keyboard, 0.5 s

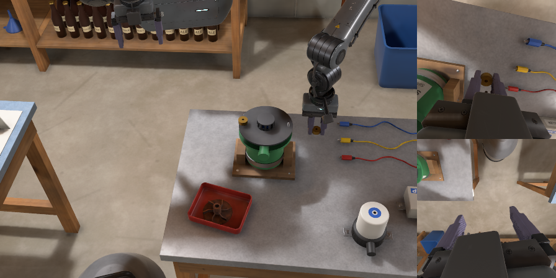R -231 816 1095, 0 100 0, -100 0 -7, 94. L 250 1109 1016, 0 100 0, 99 0 -13, 25. Base. Camera 1973, -5 74 67, 100 6 0

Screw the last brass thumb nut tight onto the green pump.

L> a7 r63 s5 q60 x25
